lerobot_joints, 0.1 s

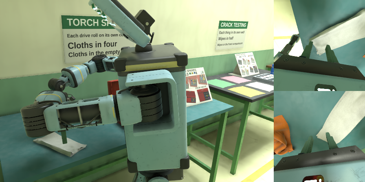R joints 92 44 -102 94 -93 70 -145, 475 -235 86, 2 8 -100, -27 96 7, 44. L joints 88 8 -99 93 -98 76 107, 378 -47 88, -2 -8 -100, 36 -93 6, 44. Torso joints 517. Base. Camera 36 883 665, 0 -95 -32, -100 -1 4
{"right_j1.pos": 92.2, "right_j2.pos": 44.1, "right_j3.pos": -102.4, "right_j4.pos": 94.1, "right_j5.pos": -92.9, "right_j6.pos": 70.2, "right_j7.pos": -145.0, "right_grip.pos": 40, "left_j1.pos": 88.1, "left_j2.pos": 7.9, "left_j3.pos": -98.6, "left_j4.pos": 92.5, "left_j5.pos": -98.1, "left_j6.pos": 76.4, "left_j7.pos": 106.7, "left_grip.pos": 40, "t1.pos": 517.5, "forward.pos": 0.0, "left.pos": 0.0, "turn_left.pos": 0.0}

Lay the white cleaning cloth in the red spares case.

{"right_j1.pos": 93.0, "right_j2.pos": 45.1, "right_j3.pos": -104.1, "right_j4.pos": 97.1, "right_j5.pos": -94.0, "right_j6.pos": 67.9, "right_j7.pos": -149.9, "right_grip.pos": 40, "left_j1.pos": 87.4, "left_j2.pos": 9.1, "left_j3.pos": -97.7, "left_j4.pos": 90.2, "left_j5.pos": -97.1, "left_j6.pos": 76.3, "left_j7.pos": 110.8, "left_grip.pos": 40, "t1.pos": 518.1, "forward.pos": 0.1, "left.pos": 0.1, "turn_left.pos": 0.0}
